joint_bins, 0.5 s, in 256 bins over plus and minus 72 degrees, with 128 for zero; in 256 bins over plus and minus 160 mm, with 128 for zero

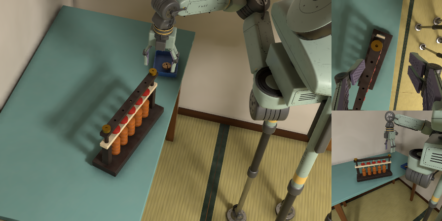R joints 99 111 -65 112 -60 103 132, 539 -236 1027, 1 -1 -100, -93 36 -1, 80. Torso joints 609. Base. Camera 886 1045 2300, -19 -63 -75, -98 21 7

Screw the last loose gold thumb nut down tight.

128 129 149 148 146 132 122 171 128 128 128 128
